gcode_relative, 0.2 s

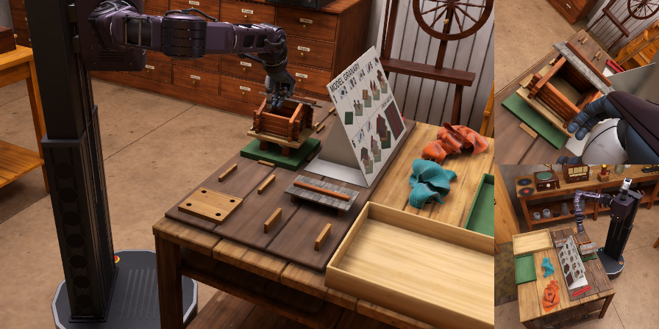R 474 -179 225, -10 -19 -98, 53 82 -21, 27, tips 13 19 105, 20 59 106, 6 59 105, -9 34 55, -18 32 50. Base. Camera 324 -1482 778, 6 87 -49, 100 -5 3

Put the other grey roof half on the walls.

G91 G1 X3.2 Y-51.1 Z-14.7 A1.3 B-3.8 C0.3 S27.3
